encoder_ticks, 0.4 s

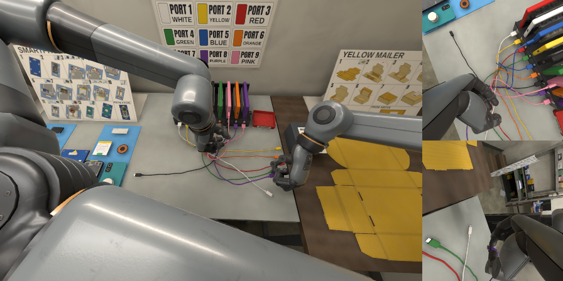R joints 89 72 -110 114 -49 71 0, 337 -107 104, -5 58 -81, -90 -38 -22, 1, tips 17 33 107, 25 56 109, 6 45 63, -14 43 56. L joints 102 77 -103 136 -92 56 18, 385 71 159, 43 -64 -64, 27 -58 77, 15, tips 16 -31 124, 25 -63 125, 6 -63 125, -13 -40 67. Torso joints 636. Base. Head 18 58. Camera 116 22 576, 51 17 -84, 31 -95 0
3059,2869,793,3350,1487,2852,2048,1,17,33,107,25,56,109,6,45,63,-14,43,56,3208,2928,874,3592,1003,2684,2251,15,16,-31,124,25,-63,125,6,-63,125,-13,-40,67,636,0,0,2048,2255,2703

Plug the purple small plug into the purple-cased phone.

3067,2779,855,3282,1458,2909,1865,0,18,36,106,25,52,106,6,45,63,-14,43,57,3209,2928,874,3592,1004,2684,2250,15,17,-30,124,25,-62,124,6,-63,125,-13,-40,66,636,0,0,2048,2256,2703
